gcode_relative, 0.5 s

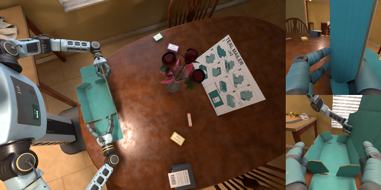R 325 -134 897, -4 99 -14, 100 5 8, 112, tips 19 -66 131, 19 67 131, -19 66 131, -19 -66 131. L 424 141 864, 1 -100 0, -100 -1 7, 0, tips 19 1 128, 19 -12 129, -19 -12 129, -19 1 128. Base. Camera 511 -300 1825, 10 25 -96, 94 -34 1

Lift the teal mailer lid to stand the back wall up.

T1 G91 G1 X0.4 Y-0.5 Z-0.8 A0.5 B1.2 C-0.4 S111.7
T2 M100 (thumb) 0.1 1.4 1.3
T2 M100 (middle) 0.0 1.1 -0.2
